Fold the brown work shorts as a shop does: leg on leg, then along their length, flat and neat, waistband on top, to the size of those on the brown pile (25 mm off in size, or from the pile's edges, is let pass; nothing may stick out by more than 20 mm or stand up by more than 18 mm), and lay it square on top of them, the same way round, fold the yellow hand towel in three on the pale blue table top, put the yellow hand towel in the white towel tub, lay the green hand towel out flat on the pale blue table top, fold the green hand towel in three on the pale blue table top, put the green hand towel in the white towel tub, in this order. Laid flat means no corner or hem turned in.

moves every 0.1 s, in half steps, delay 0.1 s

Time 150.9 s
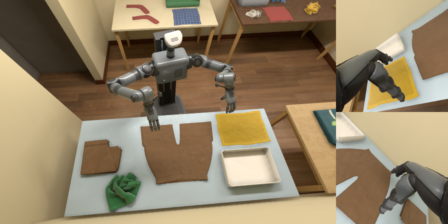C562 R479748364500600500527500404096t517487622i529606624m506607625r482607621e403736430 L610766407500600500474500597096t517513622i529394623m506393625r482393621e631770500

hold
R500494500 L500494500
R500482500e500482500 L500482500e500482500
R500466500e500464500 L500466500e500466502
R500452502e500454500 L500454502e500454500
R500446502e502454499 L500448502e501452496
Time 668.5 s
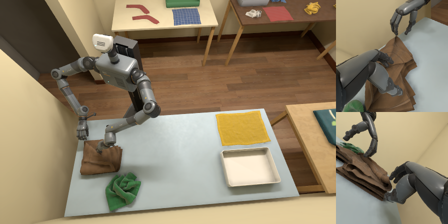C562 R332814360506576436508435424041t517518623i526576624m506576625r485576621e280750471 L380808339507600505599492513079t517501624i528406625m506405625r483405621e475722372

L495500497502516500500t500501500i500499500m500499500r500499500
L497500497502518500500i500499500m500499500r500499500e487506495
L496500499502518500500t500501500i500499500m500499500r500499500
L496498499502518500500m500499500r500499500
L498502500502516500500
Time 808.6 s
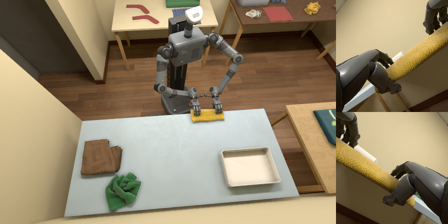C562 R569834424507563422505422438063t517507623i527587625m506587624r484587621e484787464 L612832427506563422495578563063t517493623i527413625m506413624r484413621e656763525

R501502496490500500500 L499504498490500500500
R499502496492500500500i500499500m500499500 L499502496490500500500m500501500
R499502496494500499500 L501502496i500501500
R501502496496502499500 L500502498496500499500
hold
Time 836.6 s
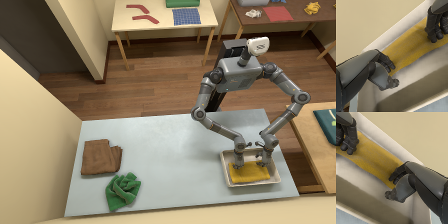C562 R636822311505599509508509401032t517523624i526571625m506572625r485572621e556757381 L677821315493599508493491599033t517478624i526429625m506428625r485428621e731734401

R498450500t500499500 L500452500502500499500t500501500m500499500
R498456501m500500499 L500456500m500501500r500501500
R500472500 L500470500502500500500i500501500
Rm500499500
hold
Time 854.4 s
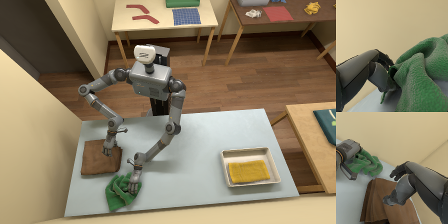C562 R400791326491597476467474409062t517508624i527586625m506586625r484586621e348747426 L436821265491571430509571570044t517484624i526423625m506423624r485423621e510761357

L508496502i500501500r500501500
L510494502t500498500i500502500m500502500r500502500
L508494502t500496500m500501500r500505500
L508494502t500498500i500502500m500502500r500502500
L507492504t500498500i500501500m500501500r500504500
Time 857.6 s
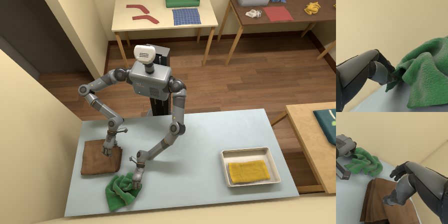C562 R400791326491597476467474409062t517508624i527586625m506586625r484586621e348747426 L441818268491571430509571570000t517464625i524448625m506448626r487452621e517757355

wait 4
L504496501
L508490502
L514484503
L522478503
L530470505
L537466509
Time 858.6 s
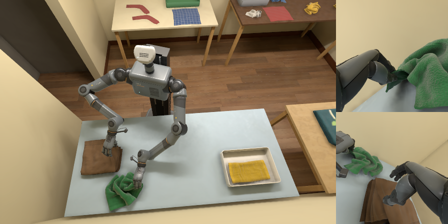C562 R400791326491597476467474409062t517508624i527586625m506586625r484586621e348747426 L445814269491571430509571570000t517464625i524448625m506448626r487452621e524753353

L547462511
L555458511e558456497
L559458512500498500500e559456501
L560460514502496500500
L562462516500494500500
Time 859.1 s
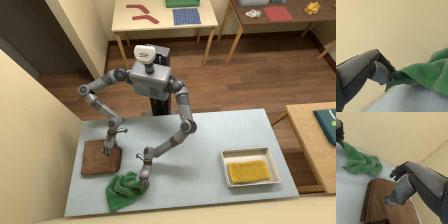C562 R400791326491597476467474409062t517508624i527586625m506586625r484586621e348747426 L459804272491571430509571570000t517464625i524448625m506448626r487452621e540743354

L565464519
L567468520500496500500e557466519
L567468520500494500500
L567474522500494500500
L567480522
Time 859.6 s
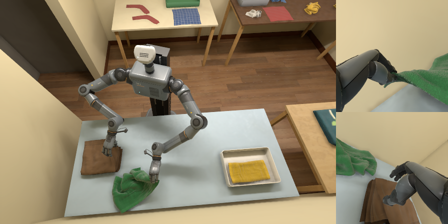C562 R400791326491597476467474409062t517508624i527586625m506586625r484586621e348746426 L477794277495571429505571570000t517464625i524448625m506448626r487452621e556735360

L567482522500496500500
L568486524500496500500e548472534
L568488526500496500500
L568488526500496498500
L568492526
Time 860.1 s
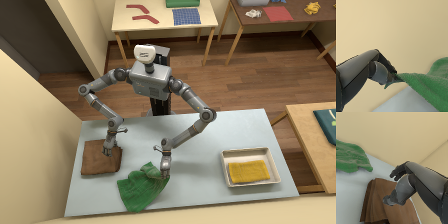C562 R400791326491597476467474409062t517508624i527586625m506586625r484586621e348746426 L495790284497571429503571571000t516464625i524448625m506448626r487452621e569728370

L568492526500496500500
L560494526
L552496522500498500500
L541498518500498500500
L532498514
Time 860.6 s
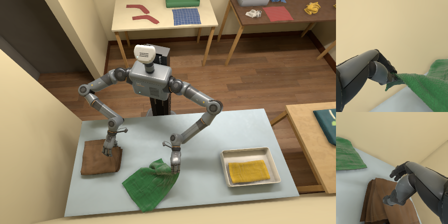C562 R400791326491597476467474409062t517508624i527586625m506586625r484586621e348746426 L512788290499571429501571571000t516464625i524448625m506448626r487452621e578724381

L522498509502498500500
L515500506
hold
hold
hold
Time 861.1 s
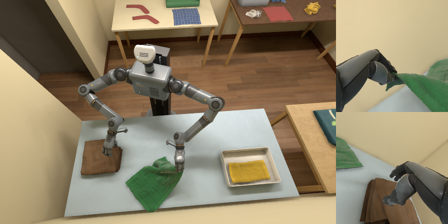C562 R400791326491597476467474409062t517508624i527586625m506586625r484586621e348746426 L516788292500571430500570571000t516464625i524448625m506448626r487452621e580722383

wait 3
B497500502
B487500507
B473500514
L504494509498500500500 B460499522
B450499528
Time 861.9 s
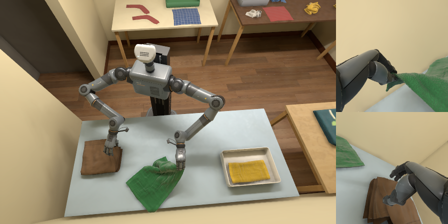C562 R404792331492597476469475408062t517508624i527586625m506586625r484586621e352746432 L521789300501572430499570572000t516464625i524448625m506448626r487452621e585722397

R504494507 B443498531
B440498531
L500500500 B440498531
B444498527
B452499523
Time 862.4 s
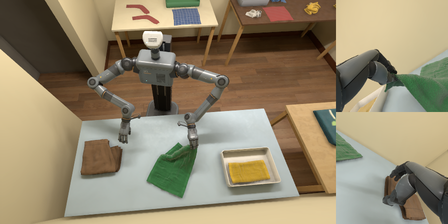C562 R428791355495597475480474405062t517508624i527586625m506586625r484586621e363746448 L548788339510571430490570570000t516464625i524448625m506447626r487452621e599722442

B463499517
R497504495 L496502493 B476500511
B489500505
hold
hold
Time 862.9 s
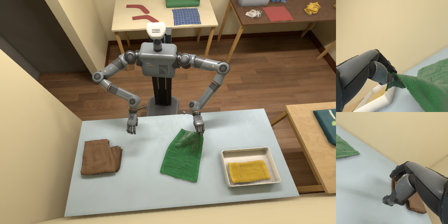C562 R436791368496597474485474405062t517508624i527586625m506586625r484586621e367746455 L557788357513571431487571570000t516464625i524448625m506447626r487452621e602722458

hold
hold
hold
L500500502
hold
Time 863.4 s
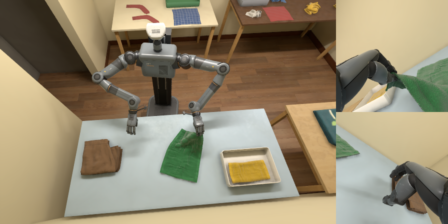C562 R436791367496597475485474405062t517508624i527586625m506586625r484586621e366746455 L557788356513571431487571570000t516464625i524448625m506447626r487452621e602722457

hold
hold
L503500505
L506502508500502498500
L509508512501506494500
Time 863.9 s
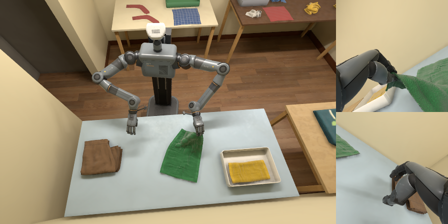C562 R436791367496597475485474405062t517508624i527586625m506586625r484586621e366746455 L557788357513571431487570570000t516464625i524448625m506447626r487452621e603722458

L514512518499508494500
L521516525500510492500
L526520531500512490500
L527524533503514488500
L526524531503514488500
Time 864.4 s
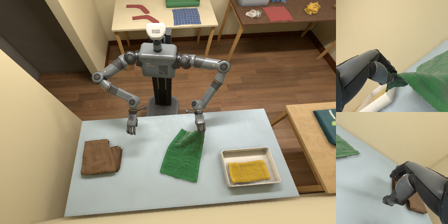C562 R436791367496597475485474405062t517508624i527586625m506586625r484586621e367746455 L562793363513570430499571571000t516464625i524448625m506447626r487452621e604720465

L524526530501512488500
L523530532501512488500
L523532532501514488500
L522532530501514488500
L522534530501512488500
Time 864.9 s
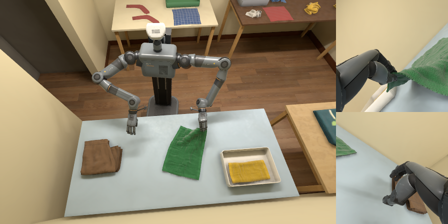C562 R436791367496597475485474405062t517508624i527586625m506586625r484586621e367746455 L569800371512569429517569570000t517464625i524448625m506448626r487452621e605719469

L520534529499512487500
L518536529498512489500
L516538528500512490500
L515534524500510490500
L512526519500508492500
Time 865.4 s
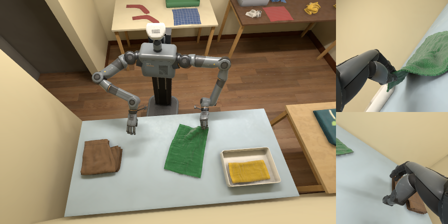C562 R436791367496597475485474405062t517508624i527586625m506586625r484586621e366746455 L574810379511567427532567567000t517464625i524448625m506448626r487452621e606722469

L507518512
L503512507500502498500
L501506504500502498500
hold
hold
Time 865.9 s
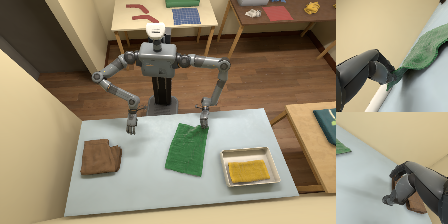C562 R436791367496597475485474405062t517508624i527586625m506586625r484586621e367746455 L575814381511567426536566565000t517464625i524448625m506448626r487452621e606723469

L500498500
hold
hold
hold
L500498500
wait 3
L504502501
L511506505
L521510507501502502500
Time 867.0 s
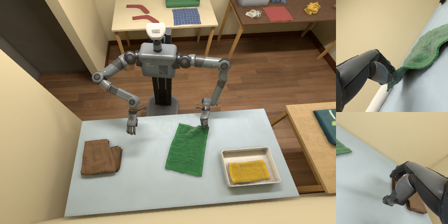C562 R436791367496597475485474405062t517508624i527586625m506586625r484586621e367746455 L576814381511567426536566565000t517464625i524448625m506448626r487452621e606723469

L526514510503504505500
L526516510505504505500
L521518509505504505500
L513520507505504505500
L507520506506502508500
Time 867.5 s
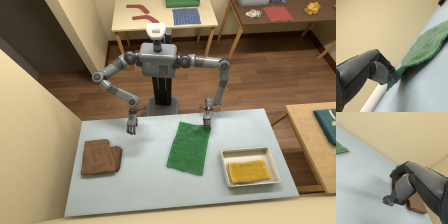C562 R436791367496597475485474405062t517508624i527586625m506586625r484586621e367746455 L581818384505569428536566566000t517464625i524448625m506448626r487452621e606723469

L505520505506500510500
L503518505506500508500
L501514504505500505500
L501510502503500505500
hold
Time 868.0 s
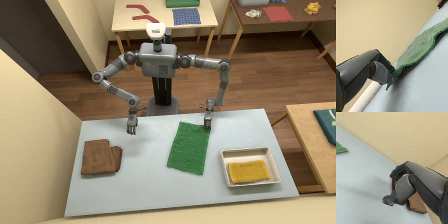C562 R436791367496597475485474405062t517508624i527586625m506586625r484586621e367746455 L582823385500573432532565569000t517464625i524448625m506448626r487452621e606725467

hold
hold
L499498498t501484495i499508497m500505497r500499500
L499496498502502500500t501489497i500504498m500503498r500497500
L497496495501502502500t500499499i501495500m500495499r499489501
L497496493t500496499i500498500m500499499r500495500
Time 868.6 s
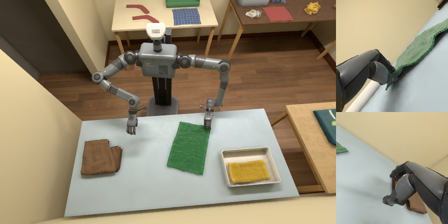C562 R436791367496597475485474405062t517508624i527586625m506586625r484586621e367746455 L582823385498574433532564570001t516465625i524448625m506446625r487448621e606725467

L495498495501500502500t500501499i501491500m500494499r499492500e504506511
L495496495t501504498i501487498m500493499r499495500e508512527
L500494498t501501498i501489498m500497500r500497500e508510528
L500494498500498502500t500505499m500494500r499494500
Lt500508500i501494500m500492500r499491500
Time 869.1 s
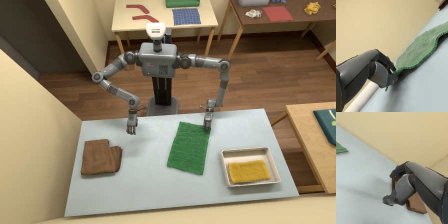C562 R436791367496597475485474405062t517508624i527586625m506586625r484586621e367746455 L581822384497574433530564570013t517467623i525436624m506439625r486440621e607727472

L499498498500500500500t500508501i500496501
hold
hold
hold
hold
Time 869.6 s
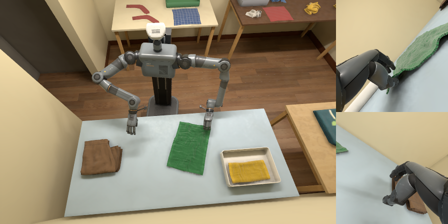C562 R436791367496597475485474405062t517508624i527586625m506586625r484586621e367746455 L581822383497574433530564570027t517475624i525432625m506432624r486432621e607727472

hold
L501500504501498502500t500502500i500498500m500498500r500498500
L506498512501496502500e504502519
L509498516501494502500r500498500e505498524
L510498521503492503500t500503500i500498500m500498500r500497500e502494517
L510494517503492505500m500498500r500498500e501486513
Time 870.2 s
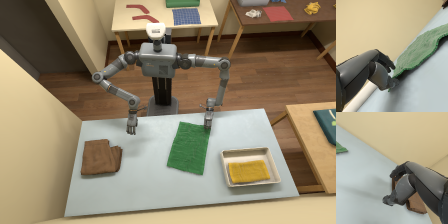C562 R436791367496597475485474405062t517508624i527586625m506586625r484586621e367746455 L583822386499576434526564573031t517477624i526429625m506430624r485429621e608726475

L509496516505492503500t500504500i500497500m500496500r500497500
L507496516505492503500t500502500m500498500
L507496516505490503500t500504500i500496500m500496500r500496500
L505494513505490503500t500502500i500498500m500498500r500498500
L506492512508492502500t500504500i500496500m500496500r500497500
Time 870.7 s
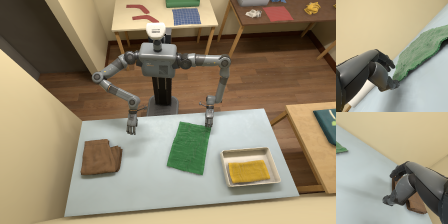C562 R436791367496597475485474405062t517508624i527586625m506586625r484586621e367746455 L585821391501579438517560578040t517481624i526425625m506425624r485425621e607722477

L506492512508492502500t500502500i500498500m500498500
L504490509505490503500t500504500i500496500m500497500r500496500
L504490507505490503500t500502500i500498500r500498500
L503492507506492501500t500503500i500497500m500497500r500497500
L503494505504494501500
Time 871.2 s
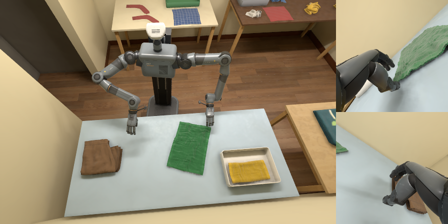C562 R436791367496597475485474405062t517508624i527586625m506586625r484586621e367746455 L586818393504583444509556583048t517485624i526421625m506421624r485421621e607717479

L501496502504496501500t500502500m500498500r500498500
L502496500
hold
hold
hold
R504500501
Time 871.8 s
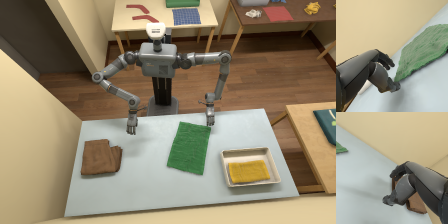C562 R436791367496597475485474405062t517508624i527586625m506586625r484586621e367746455 L587818394505584445507554584051t516487624i527420625m506419624r484419621e606715479

R510500502
R518500504500498500500
R526500504500496500500
R536502506500494500500
R543504508500494500500
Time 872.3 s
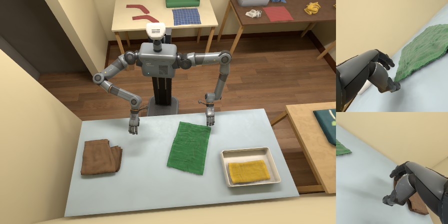C562 R442792368497597475487475404062t517508624i527586625m506586625r484586621e369748453 L587818394505584445507554584051t516487624i527420625m506419624r484419621e606715479

R553504510500494500500
R561506512500492500500t500501500r500499500
R571508512500490500500i500499500e534516467
R577508514500490500500t501500500i500501500e542514462
R581510515502490500500t501500500i500499500e548516462
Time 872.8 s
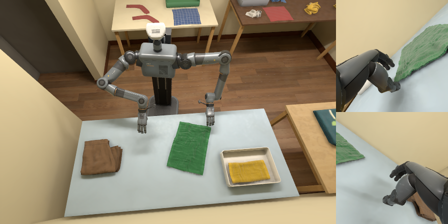C562 R460793372499597474495474403061t517508624i527586625m506586625r484585621e378753445 L587818394505584445507554584051t516487624i527420625m506419624r484419621e606715479

R581512515502490500500t500499500i500501500e549518464
R581512515500490500500t500504500i500498500m500499500e551516467
R581512515500490500500t499501500
R581514513500490500500t500503500
R581516513500488498500t500499500i500501500r500499500
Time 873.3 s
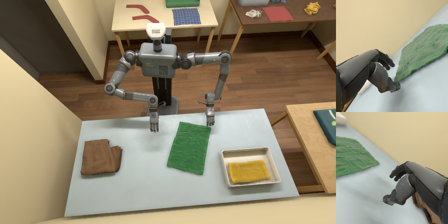C562 R482797375500597475504475403058t517510624i527584625m506585625r484585621e393758436 L587818394505584445507554584051t516487624i527420625m506419624r484419621e606715479

R581514513500488498500i500499500e554510478
R579514514500490500500e559506477
R581516515500490500500i500499500e564510480
R583516513502490500500e567510485
R589516513502492500500e575508487
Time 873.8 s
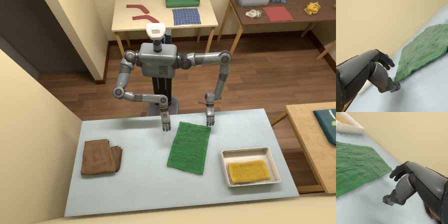C562 R505801379503597476514476404059t517509624i527584625m506585625r484585621e410761430 L587818394505584445507554584051t516487624i527420625m506419624r484419621e606715479

R595518514500494498500e583506488
R599518515500494498500
R601518515502494500500
R595520514502494500500
R589524514500494500500e582500511
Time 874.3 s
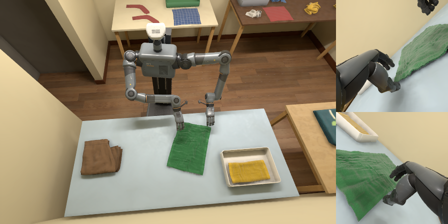C562 R532806383504598478519478404059t517509624i527584625m506585625r484585621e434762429 L587818394505584445507554584051t516487624i527420625m506419624r484419621e606715479

R577528512500494498500e570490510
R562530508502494499500e559476503
R540532505502494499500e539474499
R522532501500494500500e525478498
R510534500e517482498
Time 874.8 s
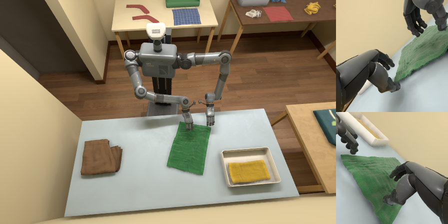C562 R547815385505598480525479405059t517509624i527584625m506585625r484585621e449757430 L587818394505584445507554584051t516487624i527420625m506419624r484419621e606715479

R504538501e515488499
R500538500e509500504
R500532500e506510508
R500522500e507510506
R500514500
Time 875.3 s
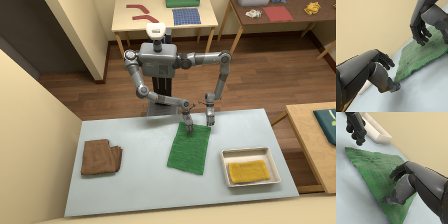C562 R547824385505598480525479405059t517509624i527584625m506585625r484585621e452757432 L587818394505584445507554584051t516487624i527420625m506419624r484419621e606715479

hold
hold
hold
R500502500
R500504500
R500506500
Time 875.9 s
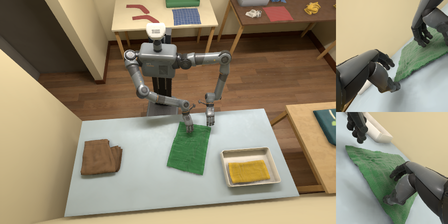C562 R547825385505598480525479405059t517509624i527584625m506585625r484585621e452758432 L587818394505584445507554584051t516487624i527420625m506419624r484419621e606715479

R500506498
hold
R498506500
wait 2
R500508498
hold
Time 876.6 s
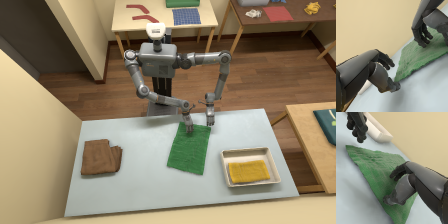C562 R548825385505598480525479405059t517509624i527584625m506585625r484585621e452758432 L587818394505584445507554584051t516487624i527420625m506419624r484419621e606715479

R498506500
hold
hold
hold
R499488498500502500500
R496472493502504499500
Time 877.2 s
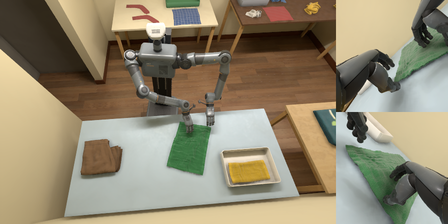C562 R547825385505598480525480405058t517510624i527584625m506585625r484585621e452758432 L587818394505584445507554584051t516487624i527420625m506419624r484419621e606715479

R489458485504506499500e492462482
R482450481506510501500e493448478
R476458478508518500500e493456484
R469474472511522498500e493466488
R463484465511524498500e492468490
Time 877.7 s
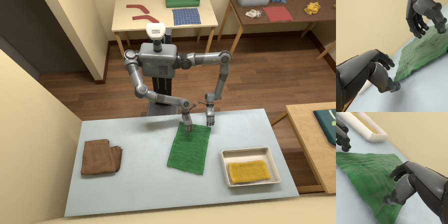C562 R543815380504599486514485402059t517509624i527584625m506585625r484585621e450748427 L587818394505584445507554584051t516487624i527420625m506419624r484419621e606715479

R458488459511524498500e496466489
R465492467508518500500e494476492
R474496478504512499500e495492495
R488498489
R497500497500502500500
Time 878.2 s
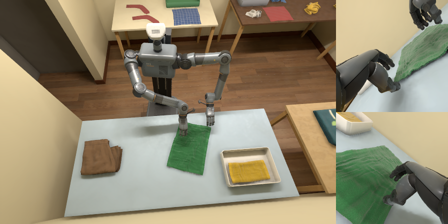C562 R534813372503600492497493400059t517509624i527584625m506585625r484585621e448743426 L587818394505584445507554584051t516487624i527420625m506419624r484419621e606715479

hold
hold
R500500500 L499498496
L496494489500498500500t500501500i500499500m500499500r500499500
R499500498502502500500 L493488478501498502500
